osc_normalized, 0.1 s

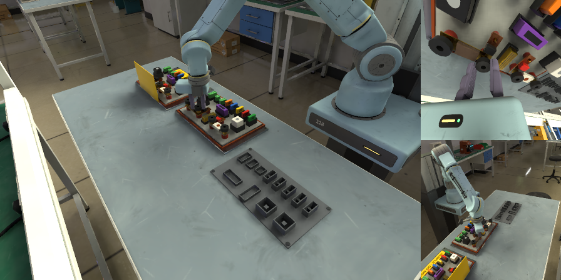R 497 -305 69, -1 0 -100, -69 73 0, 26. Base. Camera 871 320 533, -41 -64 -65, -81 58 -6

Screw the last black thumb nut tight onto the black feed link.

[0.015, 0.006, 0.000, -0.002, -0.002, -0.343, 0.98, 0.000, 0.000, 0.000]
